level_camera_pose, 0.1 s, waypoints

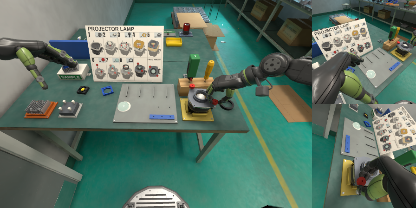R 250 431 368, 1 100 -1, -89 1 46, 17, tips 13 30 124, 24 63 125, 6 62 125, -10 42 56, -22 41 51. L -298 265 337, 54 82 -21, -35 -1 -94, 96, tips 15 12 123, 21 -106 124, 4 -106 125, -13 -107 122, -28 -104 102. Base. Head -1 51. Camera 553, 0 78 63, 100 0 0
R563608342501600499411501546017t500500500i500500500m500500500r500500500l500500500 L425566334554582479465499406096t500500500i500500500m500500500r500500500l500500500 B500500500 E500500

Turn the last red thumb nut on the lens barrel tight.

R562608342501600499421501561003t503510497i499496499m500497499r500500499 L425566334553582480465499406096 B500500499 E498499
